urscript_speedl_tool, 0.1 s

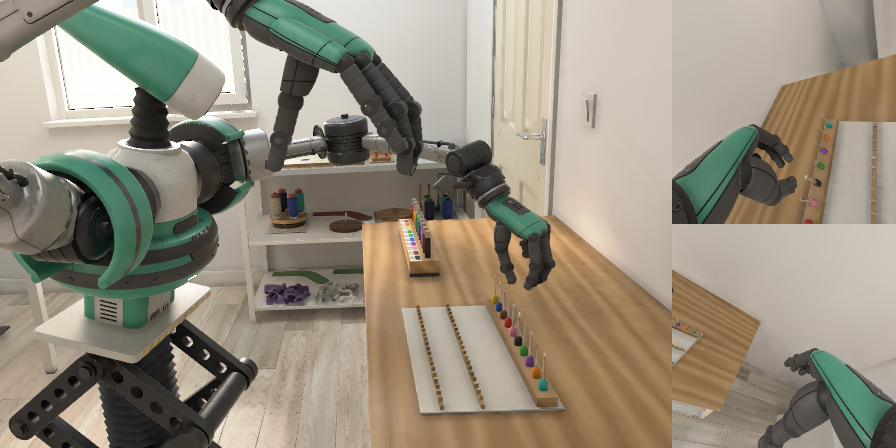R -2 88 507, 0 100 0, 97 0 -23, 96, tips 15 -12 123, 21 106 124, 4 106 125, -13 107 122, -28 104 102. L 289 379 925, 4 100 -3, -69 5 72, 19, tips 15 -30 125, 24 -64 126, 6 -64 125, -10 -40 66, -22 -39 59. Base. Camera 522, -1 28 96, 100 5 0

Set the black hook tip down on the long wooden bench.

speedl(in_tool([0.000, 0.000, 0.000, 0.00, 0.00, 0.00]), a=5) # right
rq_move(0) # right
set_thumb([0.000, 0.000, 0.000]) # right
set_index([0.000, 0.000, 0.000]) # right
set_middle([0.000, 0.000, 0.000]) # right
set_ring([0.000, 0.000, 0.000]) # right
set_little([0.000, 0.000, 0.000]) # right
speedl(in_tool([0.008, 0.008, 0.102, 0.00, 0.00, 0.00]), a=5) # left
rq_move(206) # left
set_thumb([0.000, 0.000, 0.000]) # left
set_index([0.000, 0.000, 0.000]) # left
set_middle([0.000, 0.000, 0.000]) # left
set_ring([0.000, 0.000, 0.000]) # left
set_little([0.000, 0.000, 0.000]) # left
set_base([0.000, 0.000, 0.00])
